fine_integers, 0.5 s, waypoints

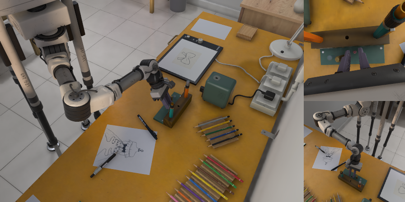R 640 318 897, 42 21 -89, 45 -90 0, 22. Base. Camera 1197 -262 1825, -50 43 -75, 64 77 1
63993,31831,89714,-28672,-6724,-7062,2155,0,0,0

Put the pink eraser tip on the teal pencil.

63961,31754,88448,-28673,-6710,-7059,0,-2,-1,0
